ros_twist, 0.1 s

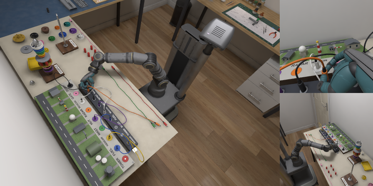R 574 -157 62, 32 75 -58, 92 -39 0, 2, tips 15 29 90, 16 49 92, 5 38 54. Base. Camera 805 411 987, -43 -33 -84, -75 65 13

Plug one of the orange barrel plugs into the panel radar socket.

twist: {linear: {x: -0.001, y: 0.000, z: -0.013}, angular: {x: -0.10, y: 0.02, z: 0.00}}
gripper: {position: 0.000}
thumb: {thumb_x: 0.000, thumb_y: 0.000, thumb_z: 0.000}
index: {index_x: 0.000, index_y: 0.000, index_z: 0.000}
middle: {middle_x: 0.000, middle_y: 0.000, middle_z: 0.000}
cmd_vel: {linear: {x: 0.000, y: 0.000}, angular: {z: 0.00}}
